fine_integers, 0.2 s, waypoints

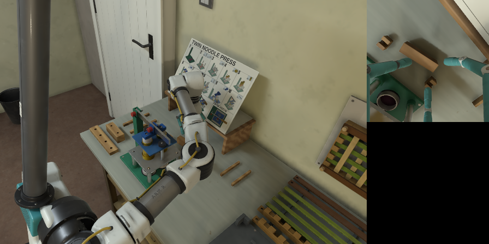R 719 124 84, 1 -2 -100, 26 -96 2, 69, tips 0 -41 199, 36 20 200, -35 21 200. Base. Camera 91 -538 929, 51 58 -64, 77 -63 4
71873,12387,8350,30957,4140,56,6919,0,-4111,19940,3568,2044,19953,-3522,2051,19952,0,0,0

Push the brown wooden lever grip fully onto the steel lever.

71891,13232,7137,31276,3077,-59,6933,0,-4096,19943,3594,2067,19957,-3547,2076,19956,4,-60,3
